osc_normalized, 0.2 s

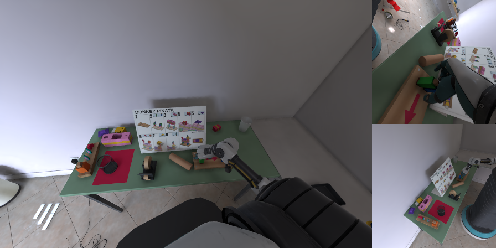R 364 -285 81, 32 -11 -94, 34 94 1, 52, tips 15 1 124, 15 92 126, 6 44 76, -10 41 66, -21 39 60. Base. Head -25 46. Camera 62 -38 769, 63 -29 -72, -42 -91 0

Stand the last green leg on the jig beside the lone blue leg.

[-0.003, -0.023, 0.160, 0.002, -0.002, -0.041, -0.08, 0.000, 0.000, 0.000, 0.000, 0.000, 0.000, 0.007, -0.002, -0.005, 0.000, 0.000, 0.000, 0.000, 0.000, 0.000, 0.000, 0.000, 0.000, 0.000, 0.000]
